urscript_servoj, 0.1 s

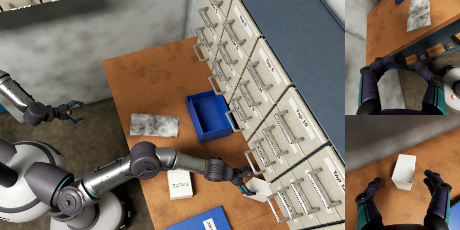R joints 123 33 -56 59 -136 13 -100, 320 -660 998, 29 -76 -58, -93 -36 0, 68, tips 0 -40 96, 8 40 97, -8 40 97. L joints 117 32 70 142 44 61 -38, 300 1 982, 64 -47 -61, -77 -35 -53, 37, tips 0 25 96, 8 -23 97, -8 -24 97. Torso joints 289. Camera -27 -482 1983, 42 15 -90, 42 -91 4
servoj([2.1391, 0.5725, -0.9809, 1.0327, -2.3754, 0.2283, -1.7400]) # right
rq_move(45) # right
set_thumb([0.000, -0.040, 0.096]) # right
set_index([0.008, 0.040, 0.097]) # right
set_middle([-0.008, 0.040, 0.097]) # right
servoj([2.0391, 0.5538, 1.2262, 2.4792, 0.7608, 1.0578, -0.6673]) # left
rq_move(142) # left
set_thumb([0.000, 0.025, 0.096]) # left
set_index([0.008, -0.023, 0.097]) # left
set_middle([-0.008, -0.024, 0.097]) # left
set_torso([0.289])

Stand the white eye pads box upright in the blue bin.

servoj([2.0917, 0.5820, -0.9832, 0.9962, -2.3612, 0.2318, -1.7072]) # right
rq_move(44) # right
servoj([2.0387, 0.5533, 1.2260, 2.4781, 0.7610, 1.0572, -0.6678]) # left
rq_move(141) # left
set_thumb([0.000, 0.024, 0.096]) # left
set_index([0.008, -0.024, 0.097]) # left
